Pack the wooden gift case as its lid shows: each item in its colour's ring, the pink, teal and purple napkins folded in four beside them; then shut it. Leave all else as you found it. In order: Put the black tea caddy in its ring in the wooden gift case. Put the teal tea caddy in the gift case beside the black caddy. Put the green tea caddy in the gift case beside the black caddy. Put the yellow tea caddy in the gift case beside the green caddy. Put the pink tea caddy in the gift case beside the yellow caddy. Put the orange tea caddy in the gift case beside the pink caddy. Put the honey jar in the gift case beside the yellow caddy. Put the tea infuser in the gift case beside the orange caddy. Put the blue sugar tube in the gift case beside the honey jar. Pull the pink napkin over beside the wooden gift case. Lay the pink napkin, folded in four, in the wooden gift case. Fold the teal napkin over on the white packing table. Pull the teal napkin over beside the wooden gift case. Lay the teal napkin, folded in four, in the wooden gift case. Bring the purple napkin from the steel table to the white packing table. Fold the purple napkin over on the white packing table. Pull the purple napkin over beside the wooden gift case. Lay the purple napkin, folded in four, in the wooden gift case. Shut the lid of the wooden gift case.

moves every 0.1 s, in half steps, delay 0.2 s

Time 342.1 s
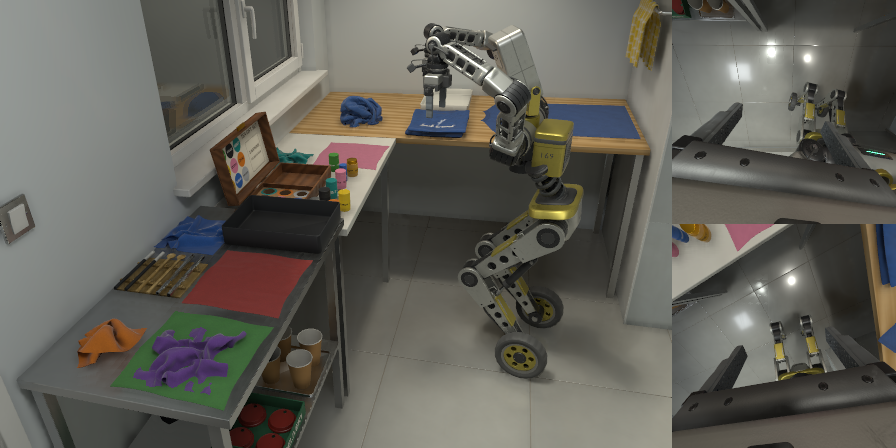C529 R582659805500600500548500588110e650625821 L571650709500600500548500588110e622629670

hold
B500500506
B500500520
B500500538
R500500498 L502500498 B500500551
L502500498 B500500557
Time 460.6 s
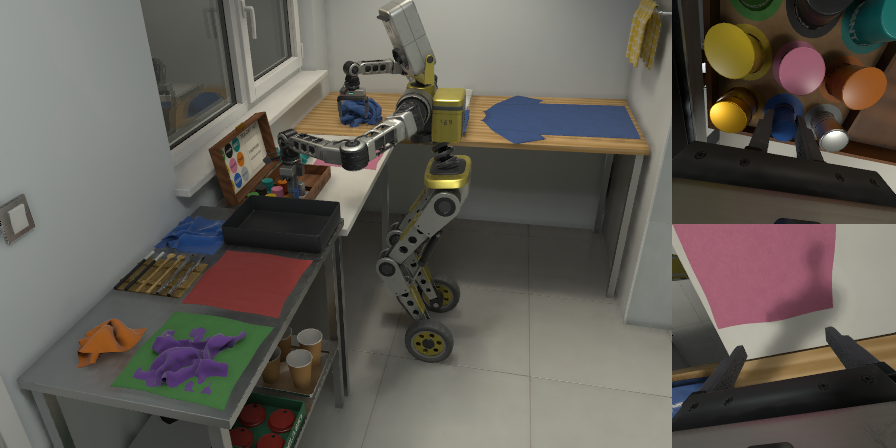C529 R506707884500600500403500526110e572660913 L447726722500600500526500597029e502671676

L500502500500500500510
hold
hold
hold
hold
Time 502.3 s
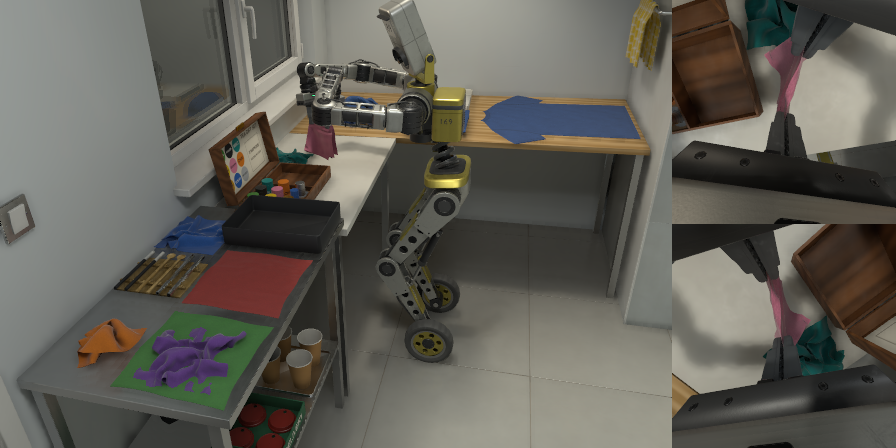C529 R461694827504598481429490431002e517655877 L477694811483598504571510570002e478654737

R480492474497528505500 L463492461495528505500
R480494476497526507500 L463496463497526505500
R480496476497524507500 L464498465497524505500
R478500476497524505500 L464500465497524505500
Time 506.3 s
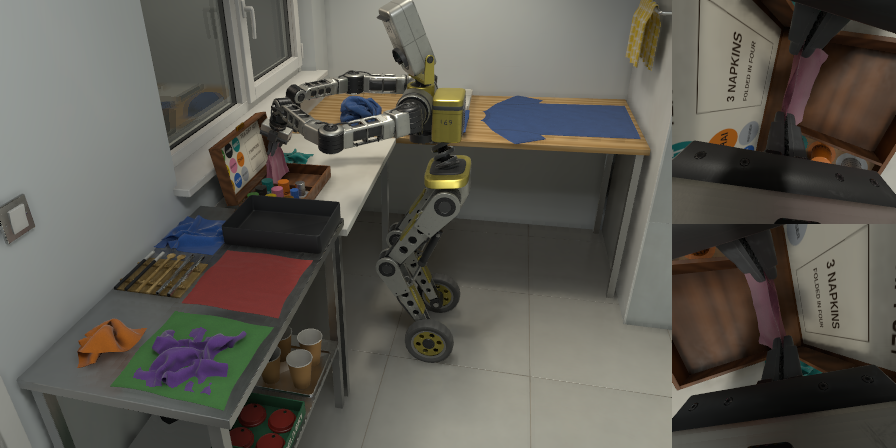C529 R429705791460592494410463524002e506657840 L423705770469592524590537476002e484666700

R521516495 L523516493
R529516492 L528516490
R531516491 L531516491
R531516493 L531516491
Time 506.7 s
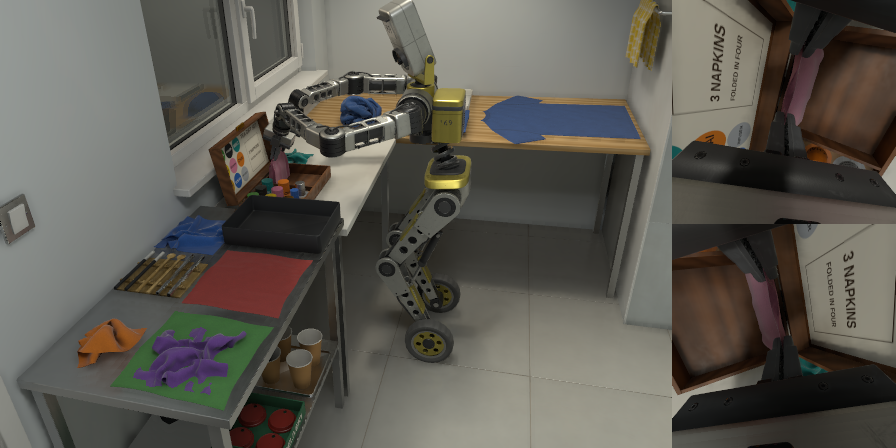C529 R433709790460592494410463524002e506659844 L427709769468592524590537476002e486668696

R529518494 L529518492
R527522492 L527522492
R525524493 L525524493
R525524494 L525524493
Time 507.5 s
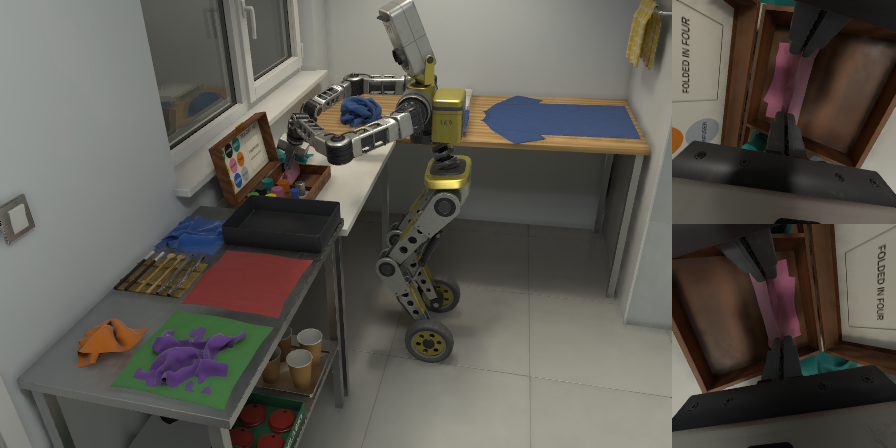C529 R445718787460592494410463524002e507663850 L439718765468592524590537476002e491672688

R525528494 L525528493
R523526493 L523526493
R523526493 L523524493
R523524495 L523524493
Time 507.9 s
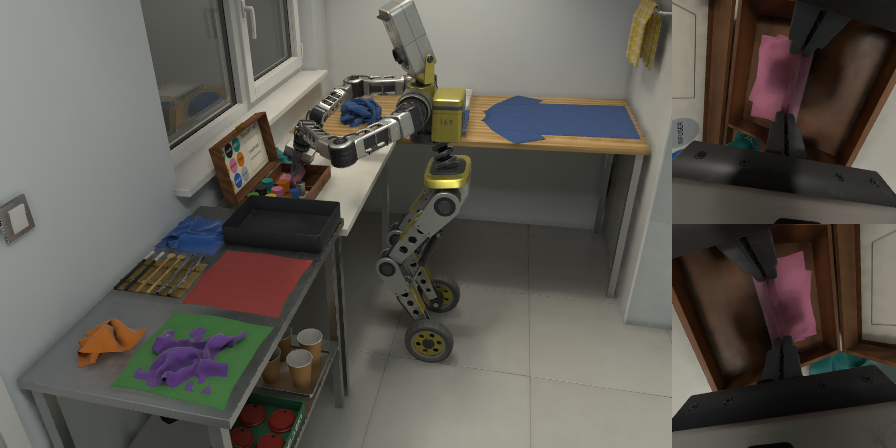C529 R450724785460592494410463524002e507665851 L445725764469592524590537476002e494673685

R521522495 L521522493
R520520496 L519520494
R520520496502502498500 L519520494500500498500
R520518496501502496500 L519518494499500496500
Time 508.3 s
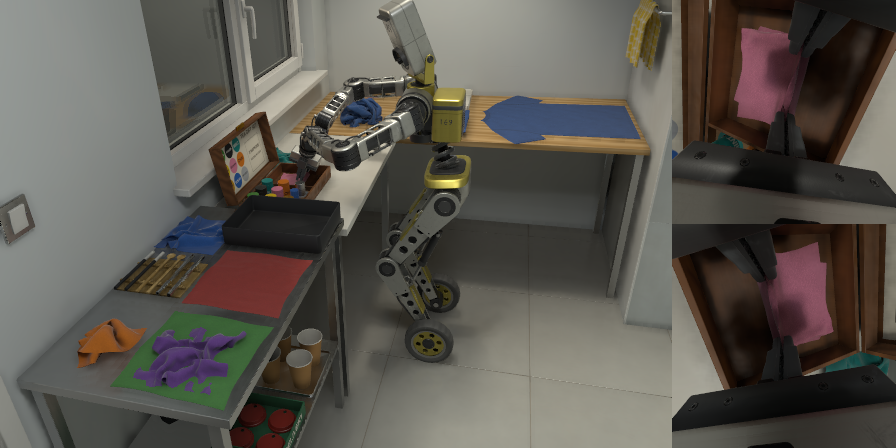C529 R455729784460592494410463524002e507668852 L450730763468592524590537476002e496675683

R519518494499500496500 L517518494499500496500
R518516496499500494500 L517518494499500494500
R514514497499500494500 L513512495
R510508498499500496500 L509508496497500497500
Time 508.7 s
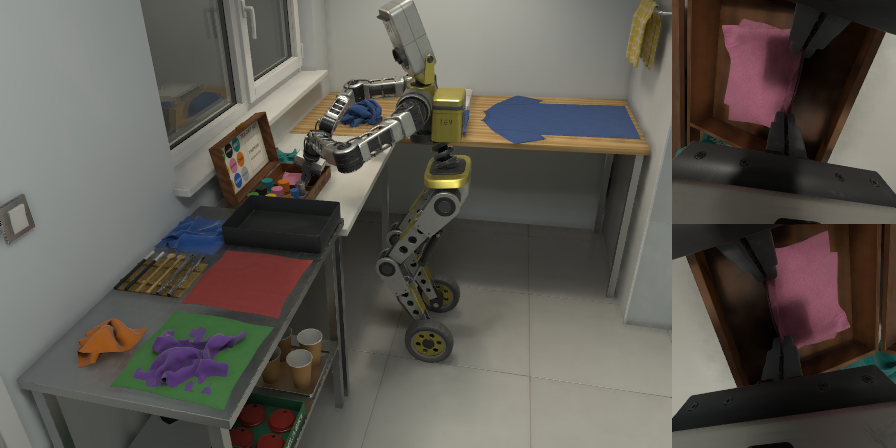C529 R460734783463593494410465525002e508670852 L454734761471593524591535476002e498676682

R504504499
L502504500
hold
hold
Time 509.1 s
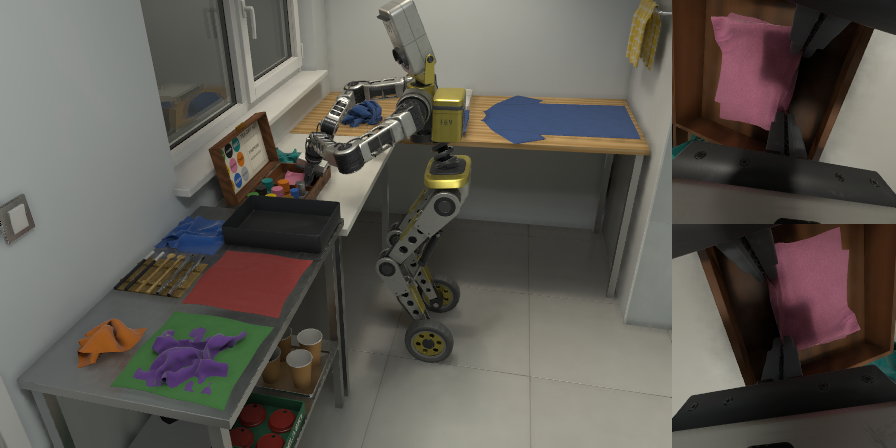C529 R461735782465593493409467525002e508671852 L456735761473593523591533476002e498676682

hold
R502500500500500498510e500494502 L502502500500502498510
R506500499499500496520e500494502 L504500499499502496520
R508496498499500496500e500498502 L506496499499500496500
R509494496499500494500e500498502 L508494498499500494500
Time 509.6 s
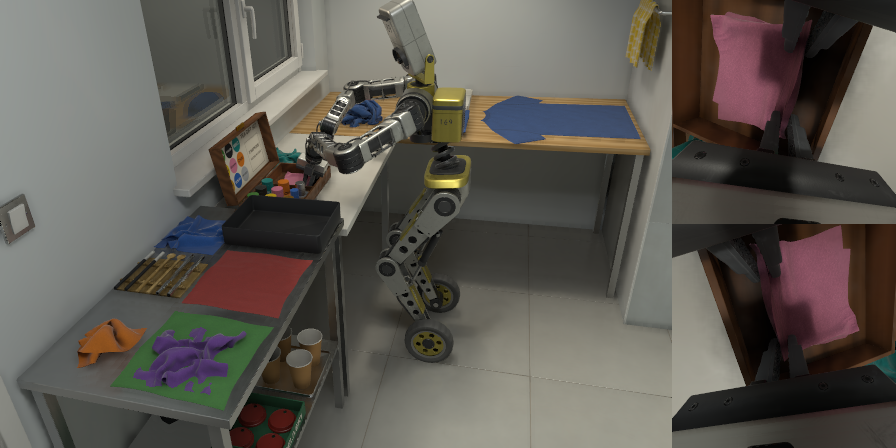C529 R462735782466594493408469525022e508670852 L456735761474594523592531475022e498676682

R509492496496500491500e500498502 L508490498498500490500
R508488498495500487500e500498502 L508488498497500486500
R506484501497500484500e500496502 L508484498497500484500
R504480501497500484500e497490497 L505480497495500485500
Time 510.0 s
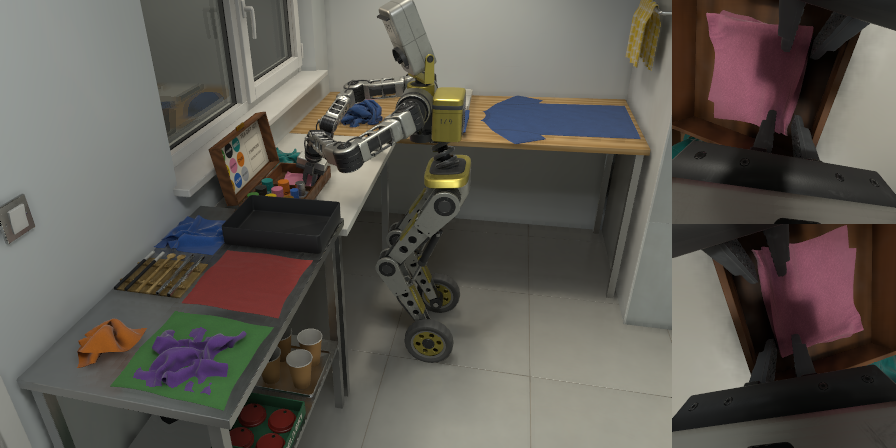C529 R464733782473596491406476525022e508670852 L458733760481596521594524474022e497675682

R502472500497500484500e500488500 L502470498495500485500
R501464504497500484504 L500464498495500485504
R501458506497500486500 L498458498495500487500
R500454508497500486500 L496454499495500487500
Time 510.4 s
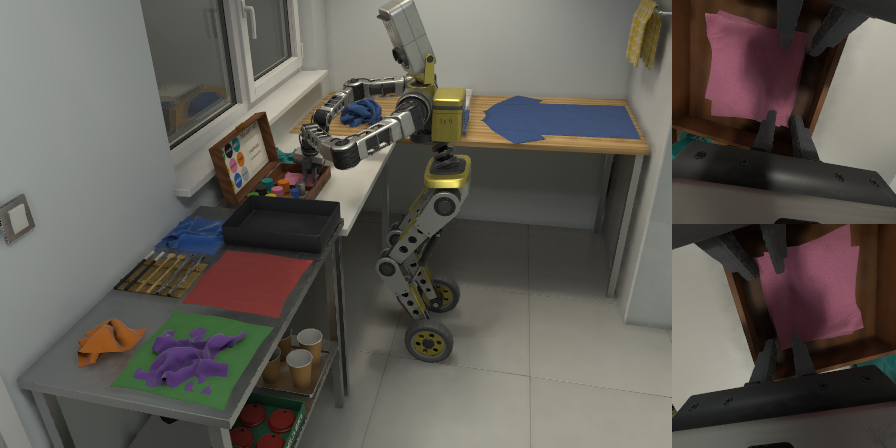C529 R464727782485598488404488526026e507667852 L459727760493598518596512474026e494672685

R500452508497500486500 L496452499495500487500
R499456506497500488504 L498456498495500489504
R499466504500500492500 L498468498496500493500
R499478504501500494500 L498480498
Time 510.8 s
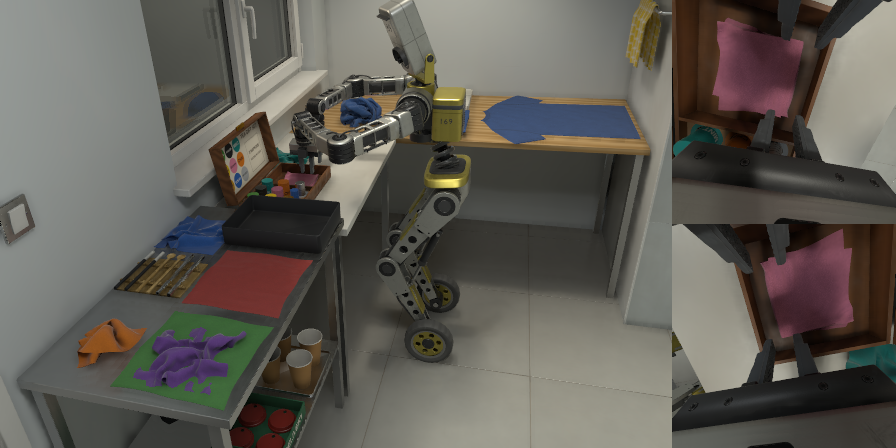C529 R464717784494599486403498526030e507664852 L458717759502599514596502474030e491669688

R500490502 L500490500500500498500
L500496500
hold
hold
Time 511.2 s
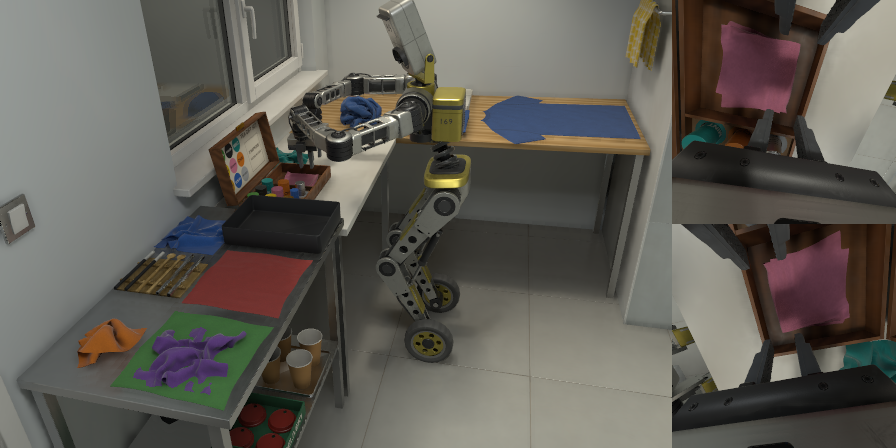C529 R464714784497599486403501526030e507662851 L458714759504599514596500474030e491668689

R497502507
R496502517
R495502532502500500500
R493504544504500499503
R492506555504500499500
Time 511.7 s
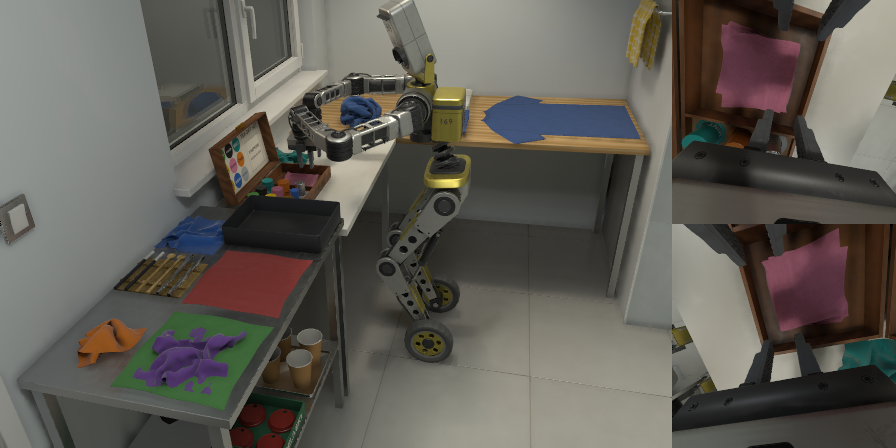C529 R464714787497599487403501526030e508663854 L458714759504599514596500474030e491668689

R492506565504500499500e511496543
R490506576504500499500e514494546 L499500504
R487506583504500499500 L498500509498500500500
R487508589506500499500 L498500517
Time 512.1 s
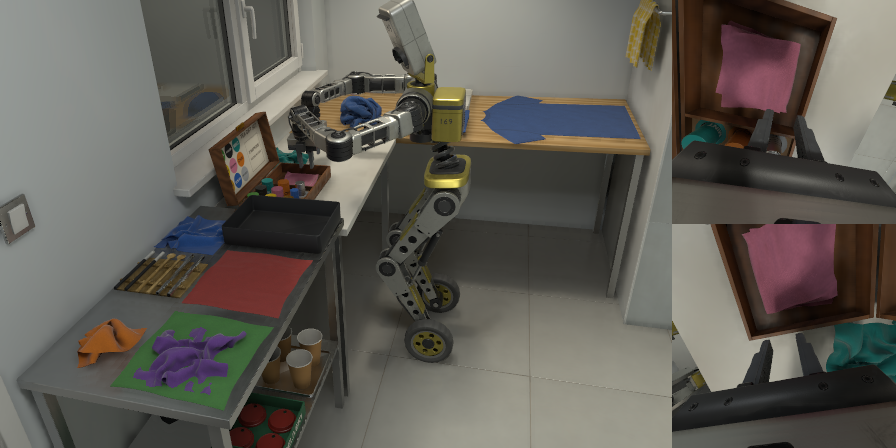C529 R462715800497599490403500526033e510662863 L458714759504599513596500474030e490668689

R487510591505500497503 L495500526498500500503
R485512591505500497500 L495500532496500501500e483492526
R485512591506500499500 L494502538
R487512591506500499500 L491502543496500501500
